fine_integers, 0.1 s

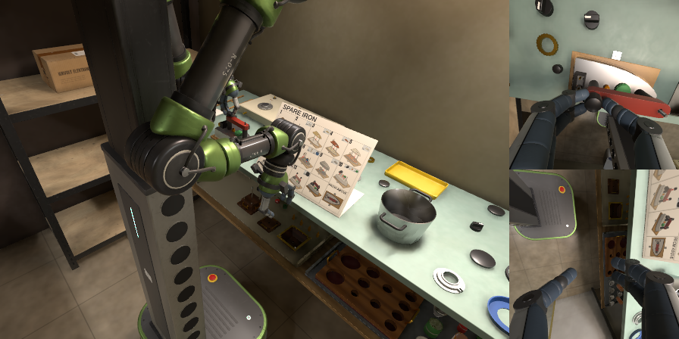R 162 -216 164, 31 1 -95, 95 4 31, 49, tips 0 -34 146, 12 32 147, -12 32 147. L 470 389 145, 1 0 -100, 11 -99 0, 18, tips 0 19 146, 12 -16 147, -12 -17 147. Base. Camera -364 -641 775, 57 58 -59, 73 -68 4
16182,-21620,16397,20136,20952,3268,4926,0,-3392,14581,1152,3244,14669,-1151,3244,14669,46995,38852,14535,31361,1662,81,1843,0,1927,14554,1151,-1582,14678,-1151,-1669,14679,0,0,0

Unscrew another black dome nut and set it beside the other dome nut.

16159,-21637,16398,20133,20947,3287,4953,0,-3419,14585,1152,3282,14674,-1152,3282,14674,47015,38833,14557,31332,2072,67,162,0,1228,14154,1151,-982,14378,-1152,-869,14379,4,-10,-1
